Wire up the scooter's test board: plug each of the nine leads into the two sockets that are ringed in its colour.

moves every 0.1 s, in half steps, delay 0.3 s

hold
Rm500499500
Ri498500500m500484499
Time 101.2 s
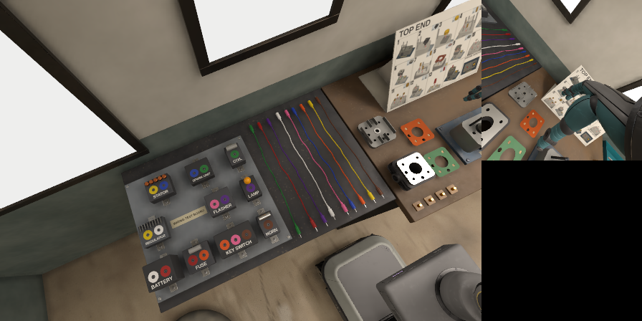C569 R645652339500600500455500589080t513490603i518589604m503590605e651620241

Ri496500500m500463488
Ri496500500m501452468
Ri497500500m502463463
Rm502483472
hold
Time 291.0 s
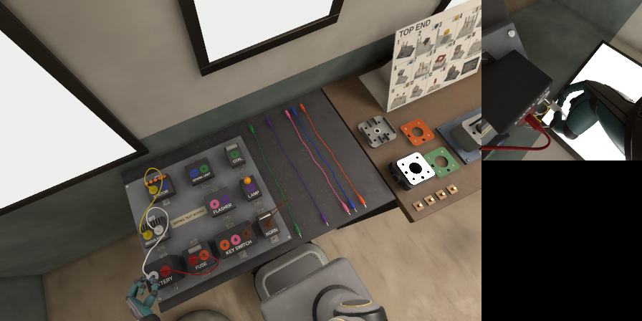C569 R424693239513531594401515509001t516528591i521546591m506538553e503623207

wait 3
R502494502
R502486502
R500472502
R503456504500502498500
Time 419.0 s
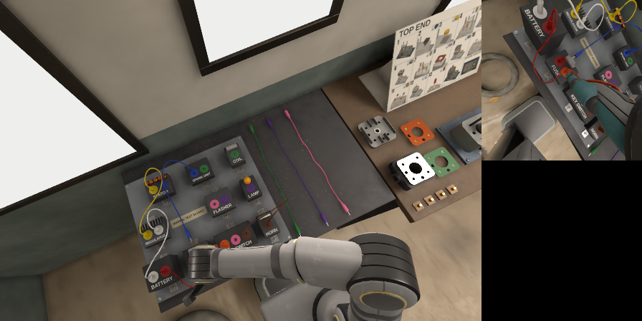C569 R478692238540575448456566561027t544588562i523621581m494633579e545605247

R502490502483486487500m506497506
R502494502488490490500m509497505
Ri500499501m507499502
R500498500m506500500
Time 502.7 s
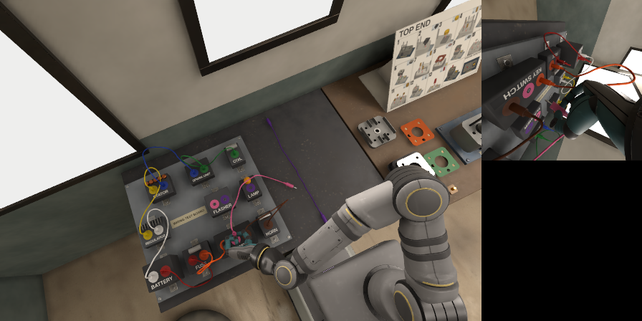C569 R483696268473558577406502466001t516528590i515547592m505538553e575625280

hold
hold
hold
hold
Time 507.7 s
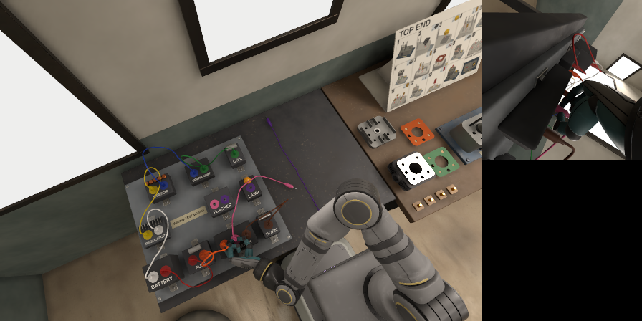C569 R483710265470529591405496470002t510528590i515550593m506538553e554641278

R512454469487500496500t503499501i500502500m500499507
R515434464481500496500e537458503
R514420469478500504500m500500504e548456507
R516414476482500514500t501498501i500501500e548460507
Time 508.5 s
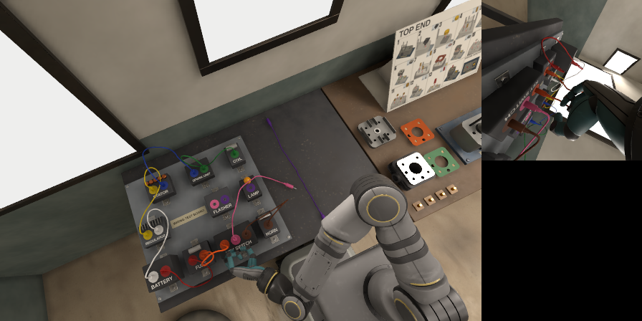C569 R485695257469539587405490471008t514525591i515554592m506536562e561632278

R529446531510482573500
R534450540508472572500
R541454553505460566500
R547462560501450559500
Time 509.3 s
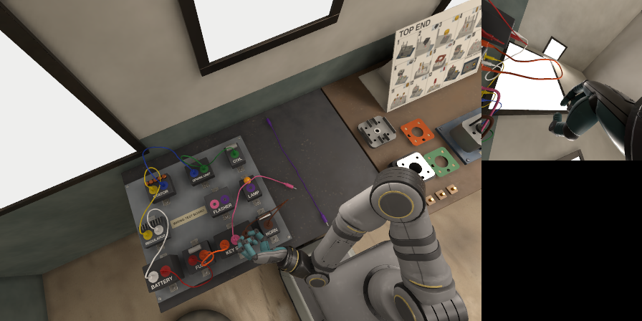C569 R493676267435501576442435451008t515524590i515555592m506536562e569628280

R556498577507420503500
R554500577506420491500
R554500577506422478500
R551498573506426468500
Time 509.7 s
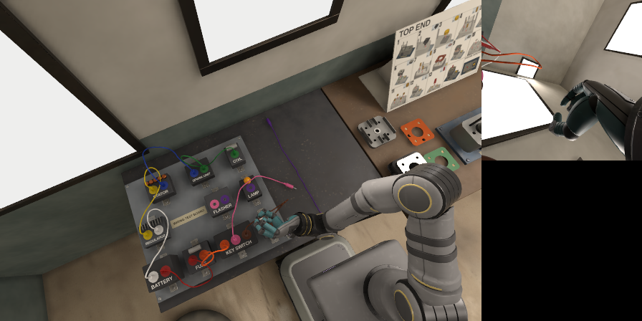C569 R501673278411488544477429434008t515524590i515555592m506536562e580624281

R547498572506430460500
R544498567507434454500e508512509
R539502564510440447500e502518512
R537506562511446443500e495522515
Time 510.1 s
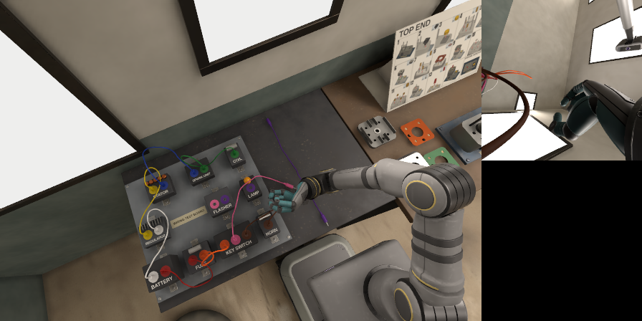C569 R509673289400497503500433426008t515524590i515555592m506536562e584623281

R532512559512452436500e489528518
R529516553511456435500e479532518
R526526550513462430500e469536516
R523534544516466427500
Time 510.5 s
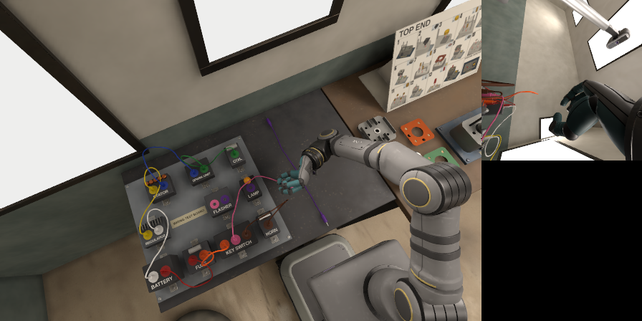C569 R515675298408526470506436423008t515524590i515555592m506536562e584625282

R520544539518472427500
R515552534520476425500
R514560530522480424500
R511566526524484424500
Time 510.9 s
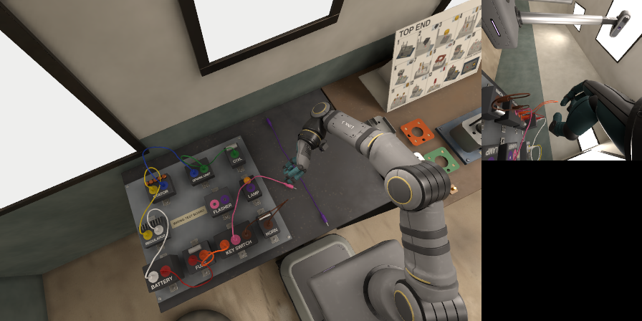C569 R520680305434560456500441419008t515524590i515555592m506536562e580631285

R509572523528488423500
R506578519530492425500
R503582514532498426500
R500586510534500426500
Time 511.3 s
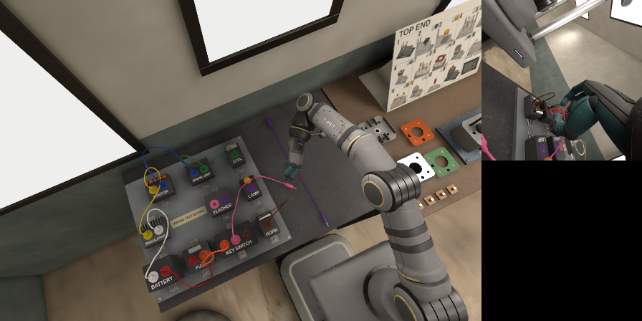C569 R523691310470586459487454412008t515524590i515555592m506536562e571638286

R499582506533502432500e436538476
R499574504531502439500e438542474
R499556504524502455500e451540477
R500538502516502468500e466530482
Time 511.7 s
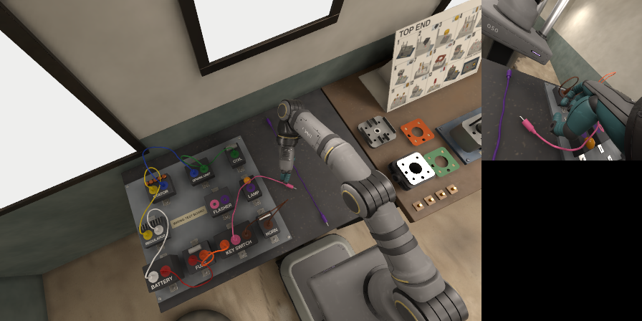C569 R525705313509596475474478406008t515524590i515555592m506536562e562644284

R500522502511500482500
hold
R500502500502500498500
hold
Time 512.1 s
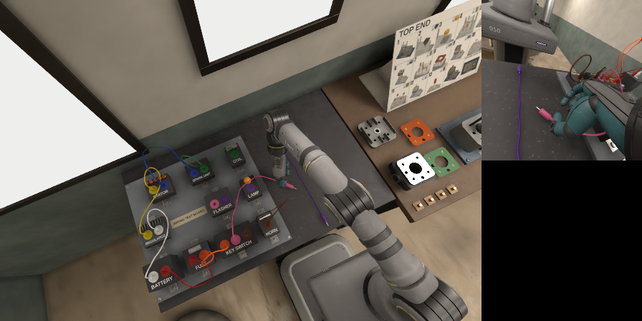C569 R526714314533593487470498405008t515524590i515555592m506536562e553651281

hold
R502500502
hold
hold
hold
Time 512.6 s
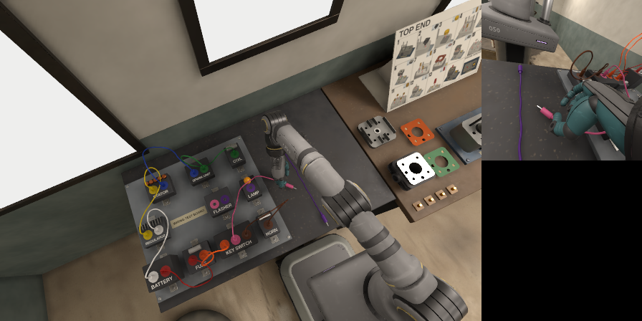C569 R526715314536593488470500405008t515524590i515555592m506536562e552652280

R507510495500506500500
R513524491500510500500
R518540486500516500500
R520550486500518500500
R516552489500516500500
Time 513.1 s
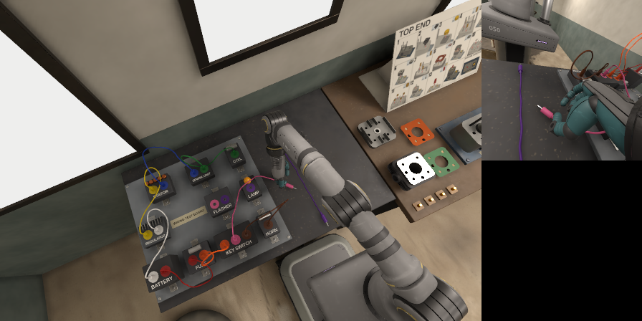C569 R526715314536593488469499405008t515524590i515555592m506536562e552652280

R509544494
R505532497
R502520500
hold
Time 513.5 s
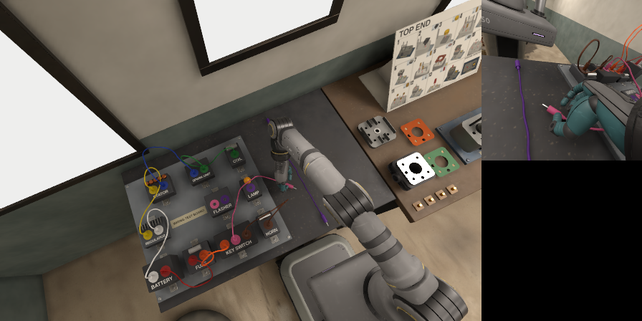C569 R528722312534593485461499408008t515524590i515555592m506536562e552650280

hold
hold
Rt500502500i500497500
Rt499505500i500495500
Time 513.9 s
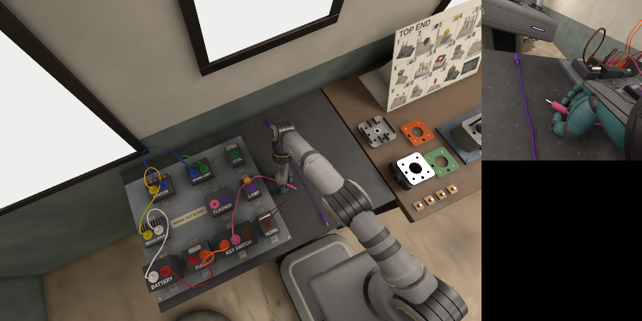C569 R529727311534593484459500409008t515524590i515555592m506536562e552652281

hold
Ri500495500
Ri500497500
Rt500499499i500498499
Rt500503498i501496497m500500498
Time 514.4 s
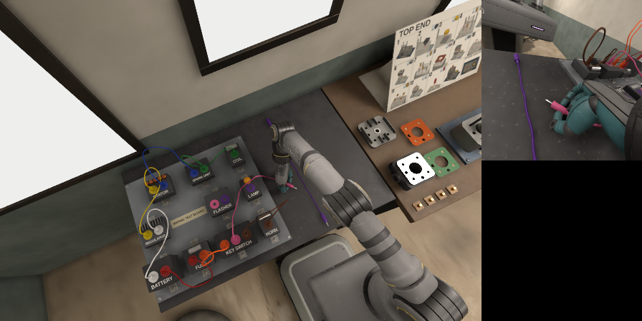C569 R529727312534593484459500409003t515528590i515551591m506536562e552652281

Rt501506497i502493496m500500497
Ri501494497
R502492500t501507497i501493497m500500497
R502484500t500504499i500496499m500500497
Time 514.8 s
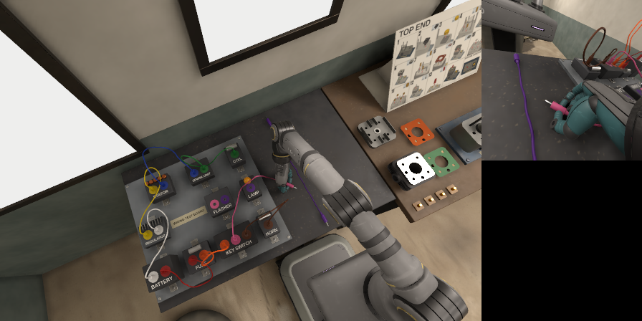C569 R529727311534593484459500409002t515528589i515549591m506536562e552652281

R500472500t500502500i500498500
R500464500m500500497
R500460500
R502460500
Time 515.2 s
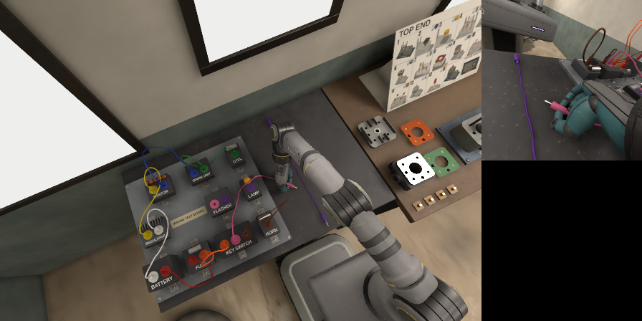C569 R529726311534593484459500409001t515529589i515548591m506536558e552651280

R502472500t500504499i501496499m500501499
hold
hold
hold
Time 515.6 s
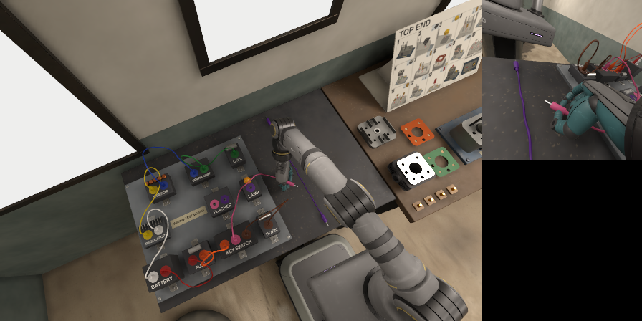C569 R529720311534593484459500409002t515528590i515549592m506537555e552647280

hold
R500486500500500502500
R496468499501500504500
R491438498502498508500
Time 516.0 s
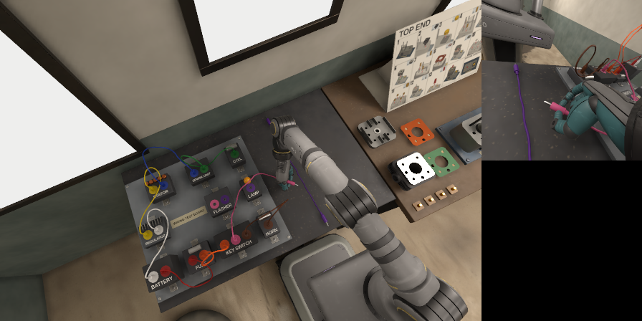C569 R529718311534593484459500409002t515528590i516549592m506537554e552646279

R485410497502496512500
R476382493503496516500
R463366489504494520500
R447360482505494524500
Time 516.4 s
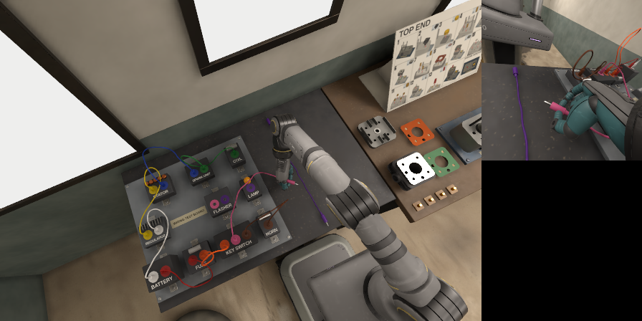C569 R528714311533593485459499409002t515528590i516549592m506537554e553643278

R432360477503492528500t501504498i500495497
R419364471504492532500
R408370467505492534500i501495497m500500499
R399384463505490538500t501505498i501494497
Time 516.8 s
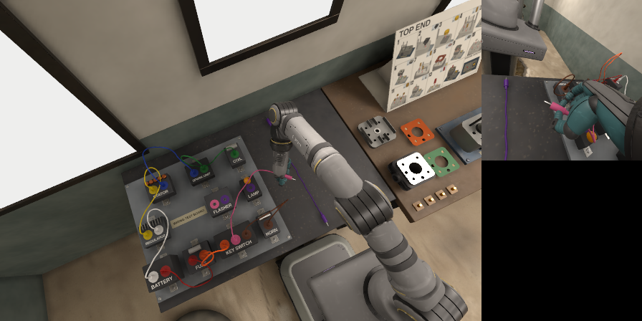C569 R522695310523596488462498408002t515528590i516549592m506537554e554632274

R393400462506490540500t501506498
R384426458506490542500t501507497i501493496
R375450457506490542500t501508497i502492496
R369474457507490544500t501508496
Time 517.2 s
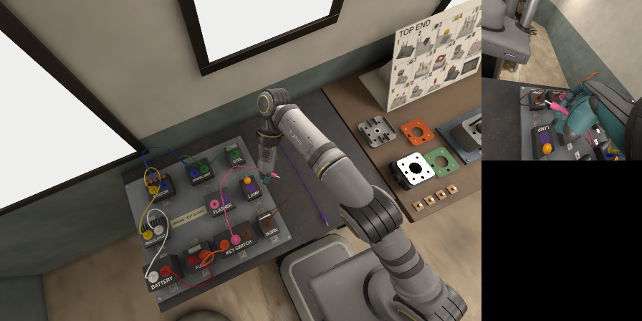C569 R507674305506599492467494406002t515528590i515548592m506537554e554627270

R369494457507488547500
R380518463508488551500i501492495
R396540470509486555500e491498485
R418568479512486559500e506476487
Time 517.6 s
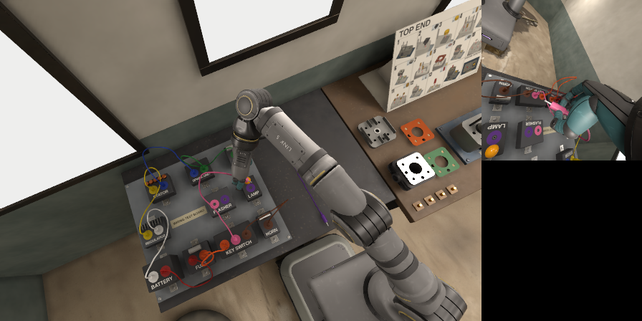C569 R487664298484599495475491404001t515529590i516548592m506537553e550631269

R438588486512486563500
R456602492512486561500
R471606498511486557500
R486604501510488549500
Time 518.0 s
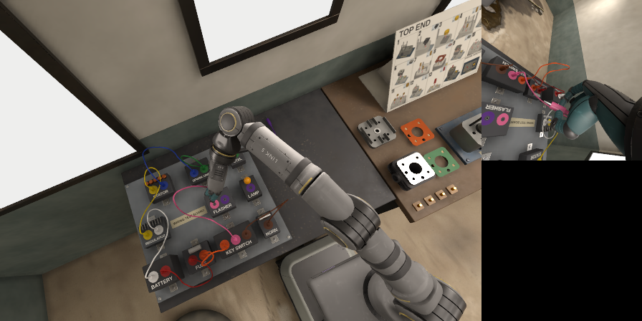C569 R468669293456590497485489402001t515529590i517548592m506537553e547633268

R496596503508490541500
R505584505507492533500t501505498i499494497m500501499
R509572506505494526500t501503499i499496498
R509554504503496518500
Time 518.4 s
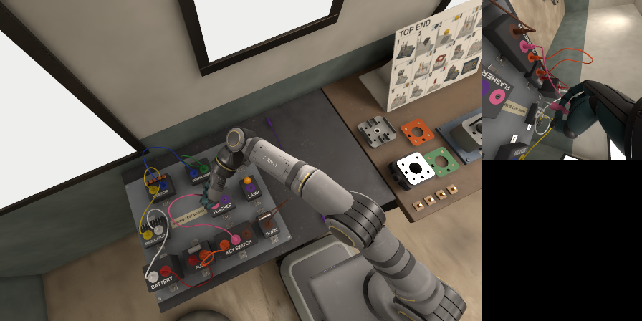C569 R461685292430572497496492400001t515529590i517548592m506537553e549632269

R509538502502498512500i501497498m500499501
R506520501
hold
hold
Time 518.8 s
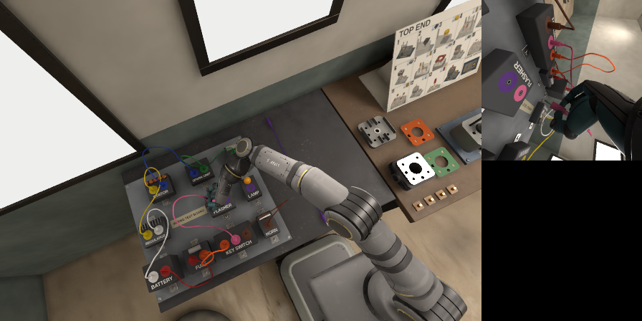C569 R461697292420560496501495400002t516528590i515548592m506538552e549637272

R502500502
hold
hold
hold
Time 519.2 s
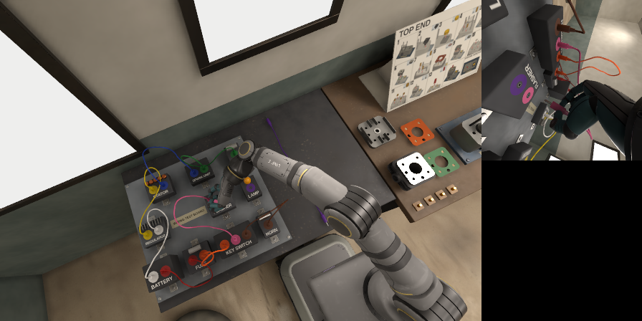C569 R461699292418557496502495400002t516528590i516548592m506537554e550637273

R504502501502492508500
R506506501501484516500
R509512502500470529500
R509518502499462537500
R511526504499464535500
R509530502500470529500
